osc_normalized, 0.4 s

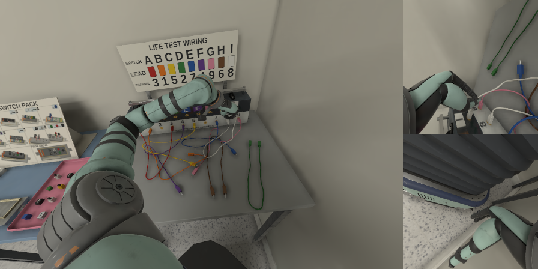R 57 -299 383, -21 -43 -88, 50 72 -47, 81, tips 13 -10 103, 18 89 104, 3 90 105. L 546 298 992, 37 24 -90, -56 83 0, 0, tips 13 -34 103, 14 -42 104, 5 -37 61. Base. Head 41 37. Camera 138 58 1346, 51 52 -69, 65 -76 -10

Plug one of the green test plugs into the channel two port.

[0.000, -0.002, -0.001, 0.000, 0.000, 0.000, -1.00, 0.000, 0.000, 0.000, 0.000, 0.000, 0.000, 0.000, 0.000, 0.000, 0.146, -0.460, -0.218, -0.020, 0.060, -0.182, 1.00, -0.019, 0.107, 0.048, -0.025, -0.117, 0.057, -0.003, 0.000, 0.018, 0.000, 0.000, 0.000, 0.000, 0.000]
